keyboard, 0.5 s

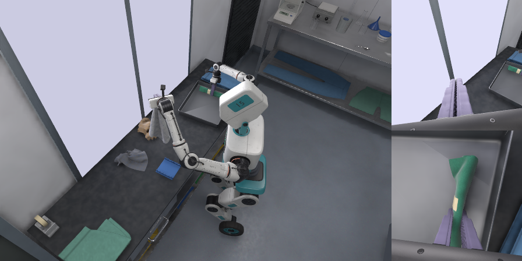R 234 1619 1705, -8 98 -19, 41 21 89, 17. L -168 1133 1152, -29 53 80, 94 -1 35, 3. Base. Camera 1639, 4 78 62, 100 -6 0

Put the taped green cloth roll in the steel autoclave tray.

R> r2 z18 L> x3
